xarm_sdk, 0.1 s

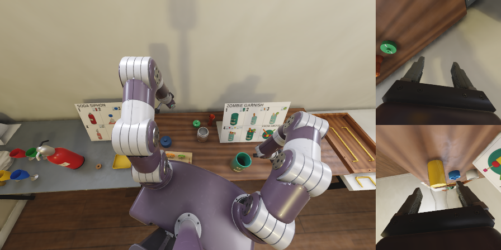R 456 -403 103, 38 -71 -59, 88 47 0, 85. L 484 359 230, 46 19 -87, 29 89 35, 67. Base. Camera 8 26 856, 49 21 -84, 38 -92 0
right.set_servo_cartesian([456.2, -402.9, 103.3, 179.8, 53.5, 118.0])
right.set_gripper_position(769)
left.set_servo_cartesian([483.6, 358.6, 230.2, 158.1, 20.7, 153.6])
left.set_gripper_position(606)
base.move(0.0, 0.0, 0.0)

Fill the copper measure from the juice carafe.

right.set_servo_cartesian([454.8, -402.5, 103.5, 179.7, 53.6, 117.9])
left.set_servo_cartesian([505.3, 332.9, 231.9, 148.4, 14.5, 131.1])
base.move(0.0, 0.2, 0.0)
